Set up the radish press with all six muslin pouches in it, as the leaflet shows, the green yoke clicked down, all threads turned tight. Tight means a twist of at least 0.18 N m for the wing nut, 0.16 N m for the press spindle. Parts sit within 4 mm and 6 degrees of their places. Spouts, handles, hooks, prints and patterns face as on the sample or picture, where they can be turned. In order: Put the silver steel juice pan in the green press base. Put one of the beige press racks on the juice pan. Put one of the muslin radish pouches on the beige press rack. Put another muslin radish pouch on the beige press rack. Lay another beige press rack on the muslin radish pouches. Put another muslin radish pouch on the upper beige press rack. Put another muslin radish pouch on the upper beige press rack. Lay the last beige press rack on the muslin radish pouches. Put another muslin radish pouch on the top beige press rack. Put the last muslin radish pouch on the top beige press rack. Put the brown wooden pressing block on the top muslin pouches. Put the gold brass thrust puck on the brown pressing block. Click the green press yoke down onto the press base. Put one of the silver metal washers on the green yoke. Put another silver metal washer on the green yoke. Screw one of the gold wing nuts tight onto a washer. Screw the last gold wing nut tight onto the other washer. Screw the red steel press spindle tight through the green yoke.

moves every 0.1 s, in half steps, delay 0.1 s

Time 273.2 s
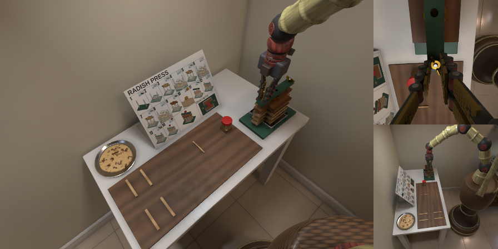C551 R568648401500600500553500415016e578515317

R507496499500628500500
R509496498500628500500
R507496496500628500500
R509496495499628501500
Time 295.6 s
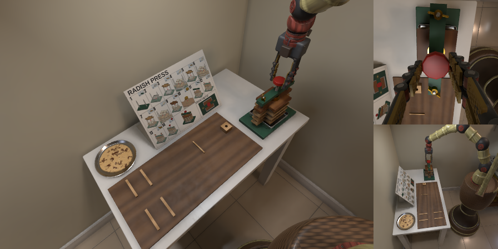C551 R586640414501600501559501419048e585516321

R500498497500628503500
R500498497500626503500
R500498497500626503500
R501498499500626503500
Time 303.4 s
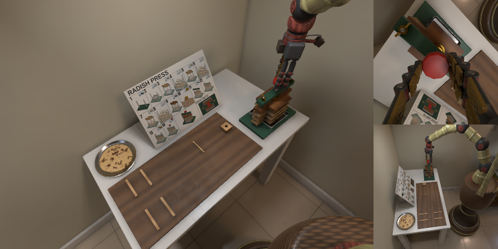C551 R586640414500600501477501403048e586517322

R502498496499626501500
R503498494499626501500
R503498494499626501500
R503498494497626503500
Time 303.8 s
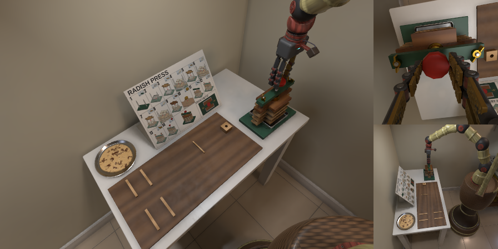C551 R586640414500600501410501457048e586517322

R502498496498626504500
R502498496498628504500
R502498496500628503500
R502498496500626503500
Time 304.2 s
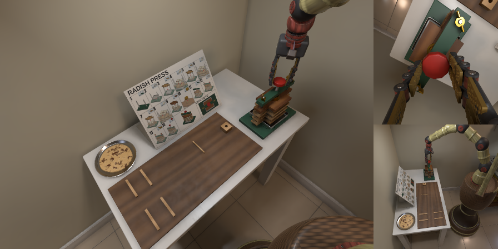C551 R586640414501600501410500543048e585517322

R502498496500626503500
R502498496500626503500
R502498496500626503500
R500498497500626503500
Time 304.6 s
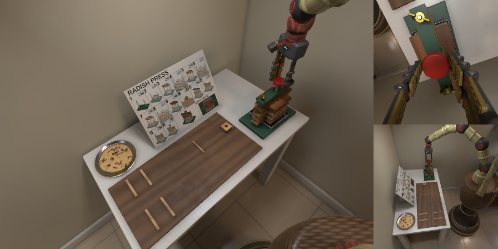C551 R586641414501600500476500597048e586517322

R500498497500628503500
R500498497501628501500
R500498497501626501500
R500498497499622501500
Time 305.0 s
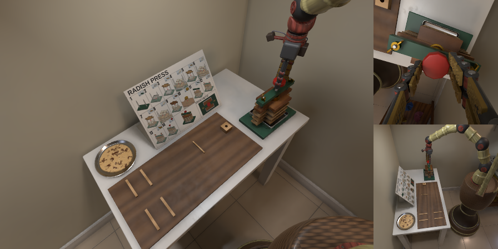C551 R586641414500600501561500579048e586517322

R501498499499606501500
R501496499499582501510
R501496499501548501509
hold
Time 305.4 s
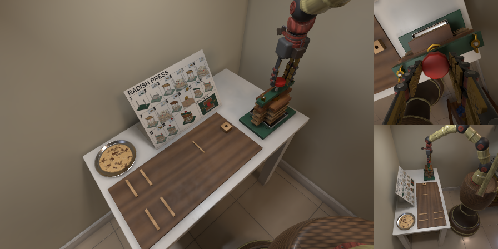C551 R586641414500600501597500524048e586517322

hold
R501496499499500501500
hold
hold
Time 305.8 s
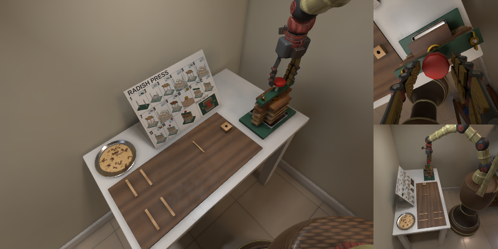C551 R586641414500600501598500520057e586517322

hold
R503496497500470500500
R503496497501438499500
R503498497501406499500
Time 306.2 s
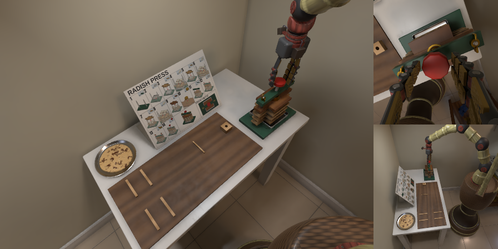C551 R586641414500600500594500533057e586517322

R500496497501388499500
R500498497500376500500
R501496499500374500500
R503498497501374499500
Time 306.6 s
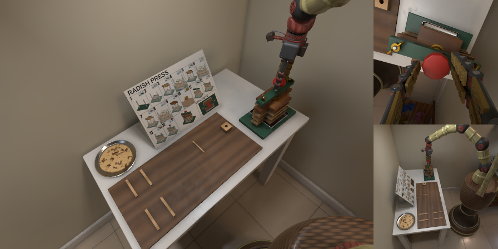C551 R586641414500600500543500590057e586517322

R503496497501374499500
R502496496501374499500
R501496499500374500500
R501496499500374500500
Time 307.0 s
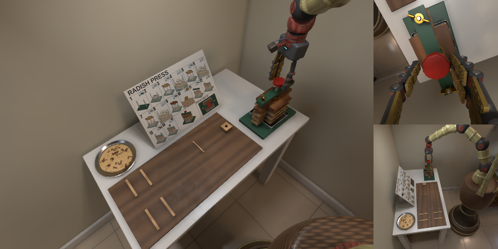C551 R586641414500600501457499590057e586517322

R501498499501372499500
R503496497501372499500
R502496496501374499500
R503496497500374500500
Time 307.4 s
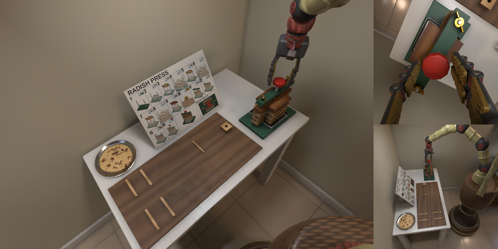C551 R586641414500600501403500523057e586517322

R501498499500374500500
R501498499501374499500
R501496499501374499500
R502496496501374499500
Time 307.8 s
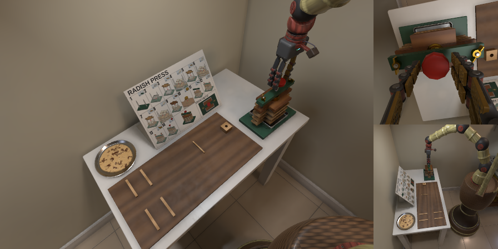C551 R586641414500600501420500439057e586517322

R503496497501374499500
R503496497501374499500
R501496499501374499500
R501496499500374500500
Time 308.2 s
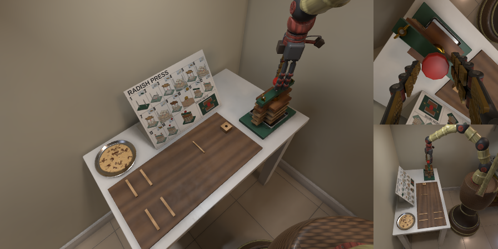C551 R586641414500600501497501400057e586517322

R500498497500372500500
R503498497501372499500
R502496496503376500500
R503494497503394500500
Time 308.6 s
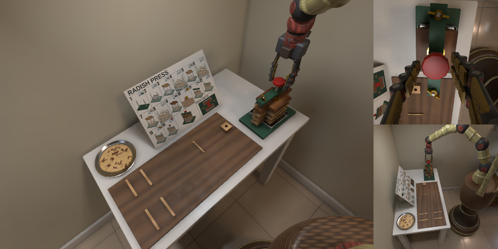C551 R586641414500600501576500435057e586517322

R501496499500418500486
R501498499500454500500
R501498499500482500500
hold
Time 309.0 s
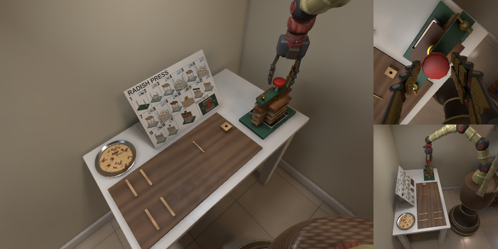C551 R586641414500600501598501479057e586517322

hold
hold
hold
hold
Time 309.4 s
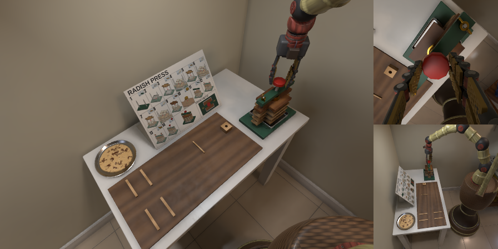C551 R586641414500600501598500479048e586517322

hold
hold
R503496497500530500500
R503496497500562500500
R502496496499594501500
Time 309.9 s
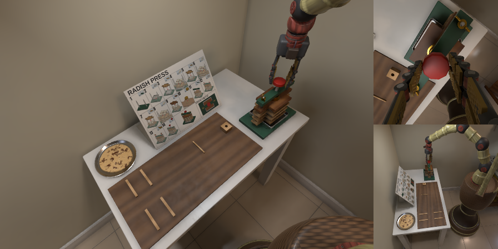C551 R586641414500600501594500466048e586517322

R502496496499614501500
R502496496499624501500
R502496496499626501500
R502496496500626503500
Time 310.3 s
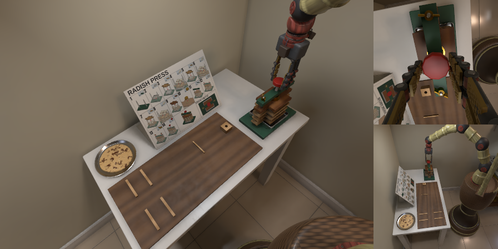C551 R586641414500600501542501409048e586517322

R502496496500626503500
R502496496499626501500
R502496496499628501500
R502496496499628501500
